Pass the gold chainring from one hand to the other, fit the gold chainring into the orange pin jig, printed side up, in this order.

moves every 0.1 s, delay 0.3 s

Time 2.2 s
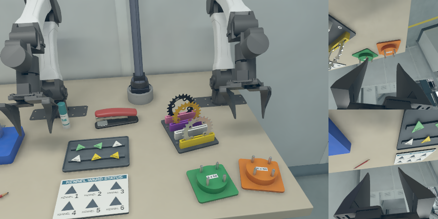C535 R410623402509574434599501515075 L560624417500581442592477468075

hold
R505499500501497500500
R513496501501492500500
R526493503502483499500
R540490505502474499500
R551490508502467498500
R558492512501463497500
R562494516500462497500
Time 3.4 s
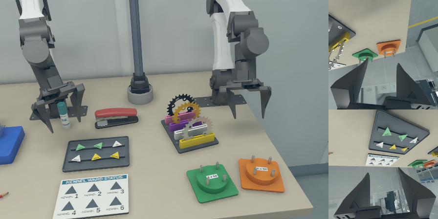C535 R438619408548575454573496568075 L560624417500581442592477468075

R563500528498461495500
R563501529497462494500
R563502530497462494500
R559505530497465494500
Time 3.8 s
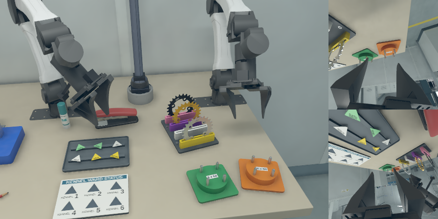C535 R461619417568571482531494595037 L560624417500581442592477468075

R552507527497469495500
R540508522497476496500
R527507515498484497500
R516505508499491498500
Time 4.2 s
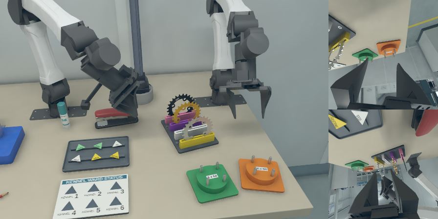C535 R484620428575565513485497599037 L560624417500581442592477468075

hold
R504500501500498499500
R502499501
hold
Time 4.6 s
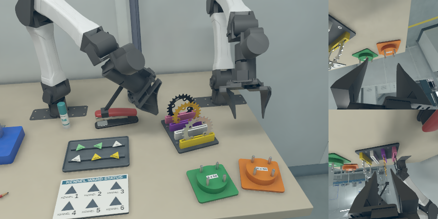C535 R493623433573563525467500594037 L560624417500581442592477468075

hold
R508502505501500498500
R516505509503501497500
R526509513504501496500
R532511514504501496500
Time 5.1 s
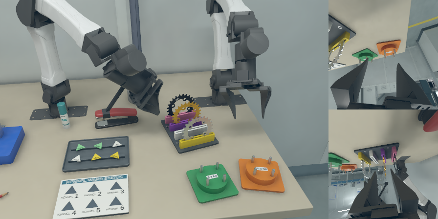C535 R493623433573563526467500594037 L560624417500581442592477468075

R535512513503501497500
R533511511501501498500
R525509508
R517505506500500499500
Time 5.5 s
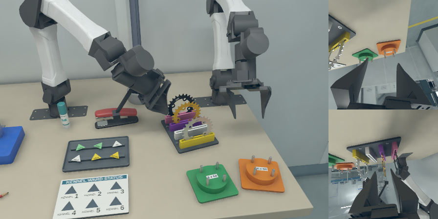C535 R503625437577558527468498595037 L560624417500581442592477468075

R509502503
R505501501
hold
R502500500500500500463
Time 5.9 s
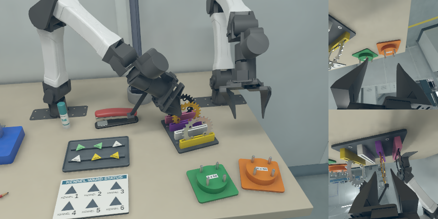C535 R511628440578557527469498595037 L560624417500581442592477468075

hold
hold
hold
hold
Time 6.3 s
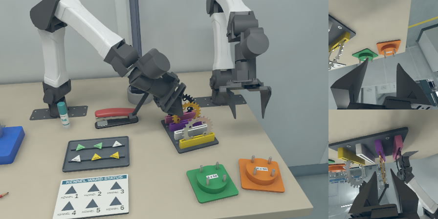C535 R512628440578556527469498595016 L560624417500581442592477468075

hold
R501491500 L498499500501500501500
R500479501 L496498500502500503500
R499461501498500500500 L492496499503501506500
R497445500495499499500 L487493498503502509500
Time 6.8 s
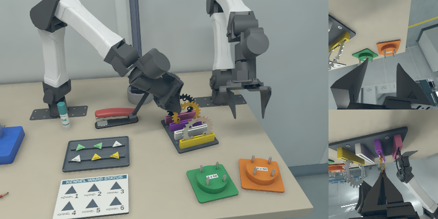C535 R511628440578556528468497595002 L560624417500581442592477468075

R493435497488497500500 L482489497504503512500
R488436494480495503500 L478487497505503515500
R487453489473494507500 L474484497507504517500
R488472486469493509500 L473483497508504519500
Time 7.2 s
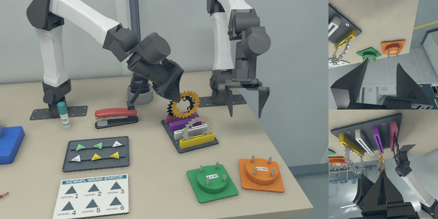C535 R510612440576559525467502594002 L556622417491584446593488465075

R490484482466493510500 L472481497508504520500
R494488480465492509500 L471480497508504520500
R496489479465492507500 L469480497508505519500
R496489479465492507500 L468479497508505519462
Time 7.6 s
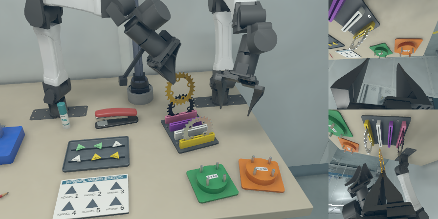C535 R505600435568574506458532585002 L546616416468583455591513460075

R495491479465493507500 L469479497509505519500
R495493479465493508500 L470479497509505519500
R495494479465492508500 L472482497509505519500
R497494479465492508500 L473485498509505518500
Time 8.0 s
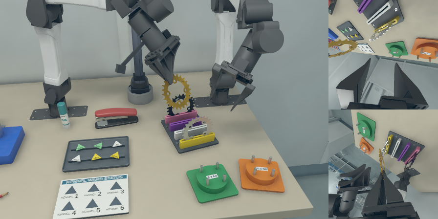C535 R503597427560577478445560559002 L534608415446577467582539457040

R497495480468493507500 L477489498509504516500
R498495483472494506500 L482493497507504513500
R498494487479496504500 L488496498505503509500
R499494491486497502500 L492498498504502506500
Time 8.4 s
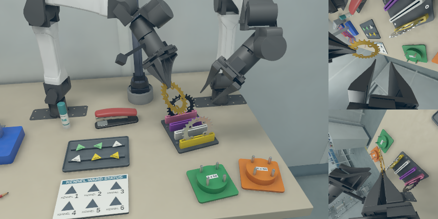C535 R502596419555568451433571524002 L525603414428566479568561458037

R500495496492498500500
hold
hold
hold
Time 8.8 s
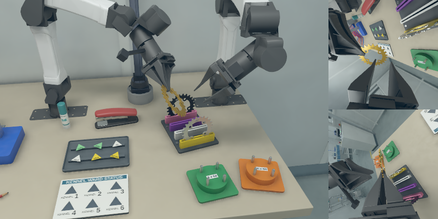C535 R501595416554560441429571506002 L521602414422560485561569460037

hold
L495503494501500500500
L492507488503499500500
L486512483504498500500
L482516482505498501500
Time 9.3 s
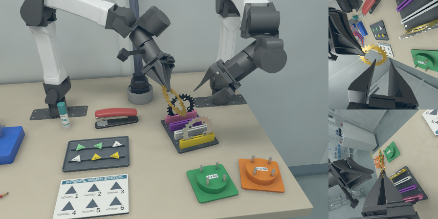C535 R501596415554559441429570506002 L521602413422561485561569461037

L480518487505499500500
L482520494
L487515499
L491509500
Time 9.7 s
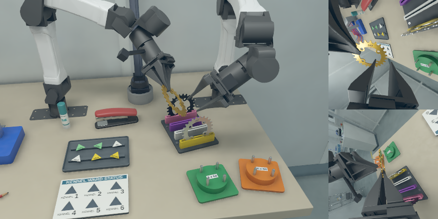C535 R501596415554559441429570506002 L515607407422561487561571466037

L495504500500499500500
hold
hold
hold
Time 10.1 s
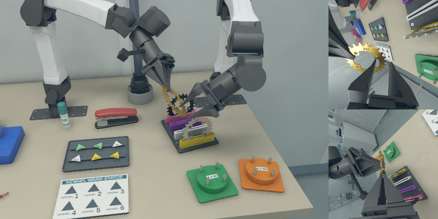C535 R501596415554559441429570506002 L511611407422561487561572467037

hold
L500499500499500500500
L500499499499499500500
L499499499
L499499499
L499499500499500500500
L499499500499500500463
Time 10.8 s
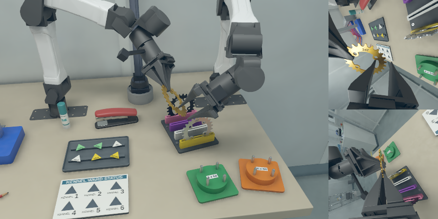C535 R501596415554559441429570506002 L511611407422561486562572468037

hold
L500499500
hold
hold
hold
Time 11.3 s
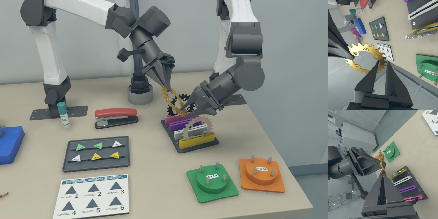C535 R501596416554559441429570506002 L511611407422560486562572469019

R499496499499500500540
R499496499499500500540
R500496501499500499534
hold
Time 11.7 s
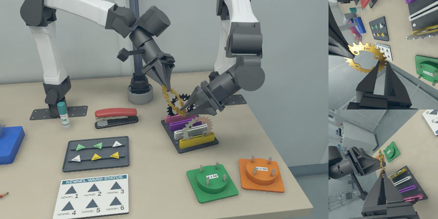C535 R501596415554559441429570506002 L511611407422561486562573471019

hold
hold
R497494502
R492488509500500499500
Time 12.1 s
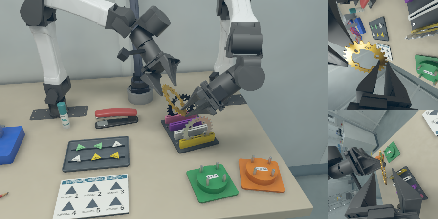C535 R501595415554559441429571505045 L511611407422561486562572469018

R483484510500500500530 L503500499499500499500
R473481506 L509501498501499497500
R469483493500501500500 L517502495502498494500
R471489479 L529503490502497491500
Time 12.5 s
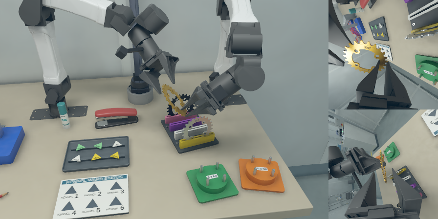C535 R499593418555559441429570505054 L512611406422561486562572469018

R476496469500500500500 L541505486502496487500
R481500468499500500500 L554507485502495482500
R487500476 L563509484503494479500
R492498483 L568512483503494477500
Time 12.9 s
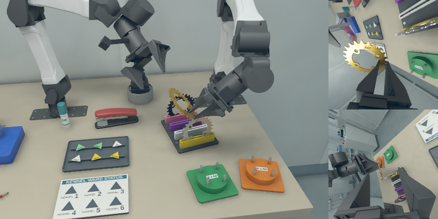C535 R488588411554559440430571506075 L521612404430570485571565473018

R494498490 L568516481503494477500
L567520480503494477500
L564525481503494477500
L561530483503494477500
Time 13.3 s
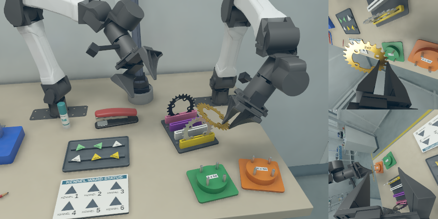C535 R485588404554559440430571505075 L545617397454587483588543481018

L552533488503494480500
L541534492502495484500
L528530496502497489500
L517523498502498493500
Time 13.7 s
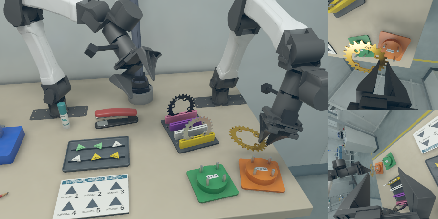C535 R485588404554559440430571505075 L567627391483597484598516490018

L509514499501499496500
L504507500
hold
L501503501
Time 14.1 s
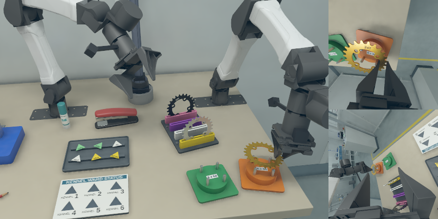C535 R485588404554559440430571505075 L575636389494599485600505493018

hold
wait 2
L499501497501498498500
L496501495502497497500
L498501494502496496500
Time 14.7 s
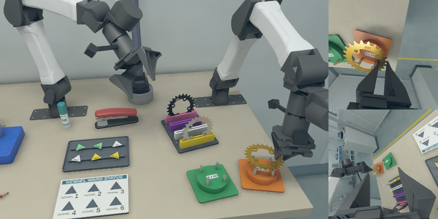C535 R485588404554559440430571505075 L575636389494599485600505493018

L498501495501497497500
L499500496
hold
hold
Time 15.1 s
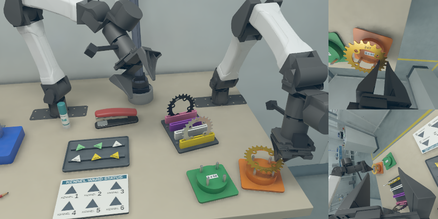C535 R485588404554559440430571505075 L574637388499599487600501497018

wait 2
L500500498499499499500
L500500497498499499500
L500501497
hold
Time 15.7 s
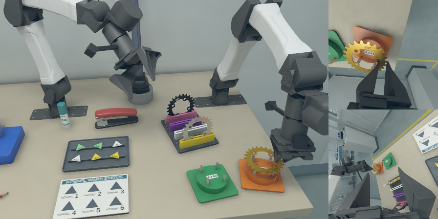C535 R485588404554559440430571505075 L574636387500599487600500498018

L499500500
L499500500499500500500
hold
hold
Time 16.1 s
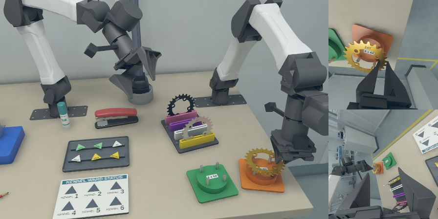C535 R485588404554559440430571505075 L574637387500599485600500498018

hold
L499499501
L499500502
L499503501500501500500
L498504500
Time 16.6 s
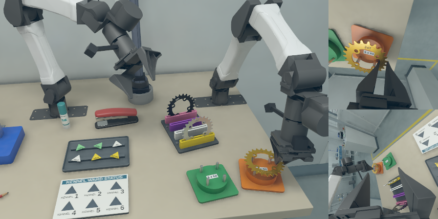C535 R485588404554559440430571505075 L574638387500599485600500498018

L499507500501500500500
L500511500
L499513500
L498513501
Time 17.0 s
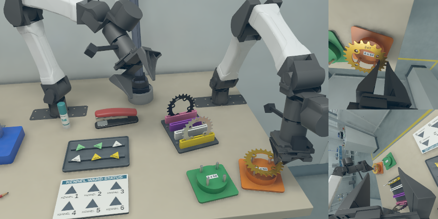C535 R485588404554559440430571505075 L574639388500599486600500498018

L500511501
L500510501
hold
hold
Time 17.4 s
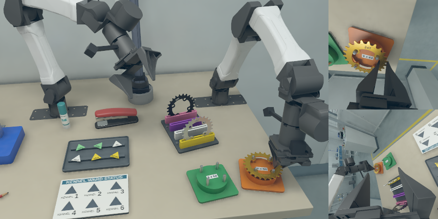C535 R485588404554559440430571505075 L574642387500599486600500498018

L499506501501500500510
hold
L500506501
hold
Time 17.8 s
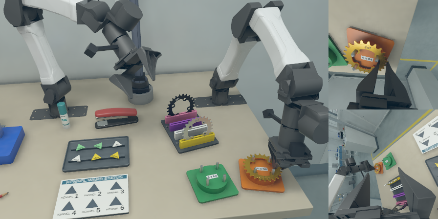C535 R485588404554559440430571505075 L574643387500599486600500498018

L497505501
L498497500500501501500
L499487500
L498474500499500501500
L499463499498500500540
L498458505494500500540
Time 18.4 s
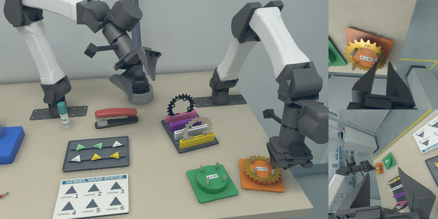C535 R485588404554559440430571505075 L575642388500599486600499498028

L497459513490500501538
L496464523487499501500
L495473528486499501500
L495484524489500501500
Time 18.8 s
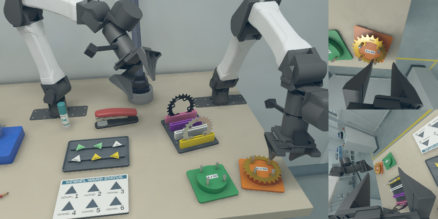C535 R485588404554559440430571505075 L574631389500599483600500498072

L495492518493501501500
L497497509496500501500
hold
L500499502
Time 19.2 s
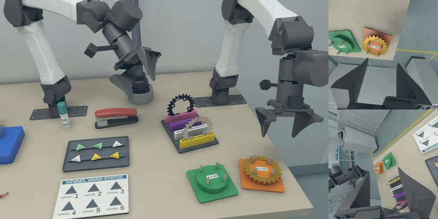C535 R485588404554559440430571505075 L573621397499594467600500499075

hold
hold
hold
hold
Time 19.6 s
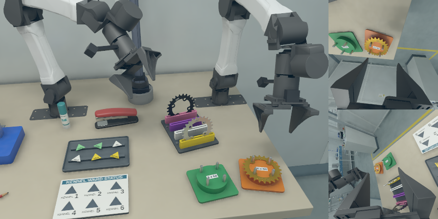C535 R484588404554559440430571505075 L572621399499594465600501499075

hold
hold
hold
hold
